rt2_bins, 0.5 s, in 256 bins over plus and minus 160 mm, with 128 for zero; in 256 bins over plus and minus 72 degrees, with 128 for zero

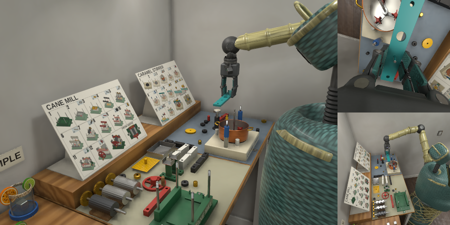R 696 -285 233, 0 0 -100, 89 46 0, 35. Base. Camera -284 712 632, 79 -51 -34, -55 -83 -3

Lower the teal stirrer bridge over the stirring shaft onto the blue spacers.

0 68 143 117 128 128 128 196 128 128 128
